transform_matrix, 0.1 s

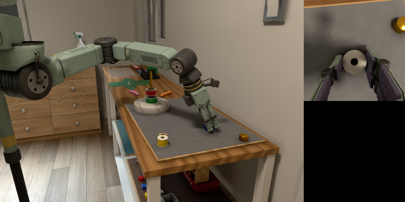R 804 -69 40, 42 -5 -91, -12 -99 0, 41. Base. Camera 382 -722 369, 29 91 -31, 95 -31 -2
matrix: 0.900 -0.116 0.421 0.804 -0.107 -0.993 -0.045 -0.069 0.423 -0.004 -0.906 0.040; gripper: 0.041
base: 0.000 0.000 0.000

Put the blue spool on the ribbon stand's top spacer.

matrix: 0.902 -0.090 0.421 0.799 -0.079 -0.996 -0.042 -0.058 0.423 0.005 -0.906 0.059; gripper: 0.038
